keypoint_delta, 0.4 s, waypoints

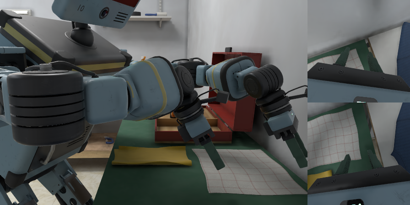R 151 255 589, 50 87 -1, -1 0 -100, 53. L 363 253 589, 43 86 -26, -51 0 -86, 53. Base. Camera 1150, 0 19 98, 100 0 0

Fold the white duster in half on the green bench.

R500579510503497504501501504 L492580507497503504499500502
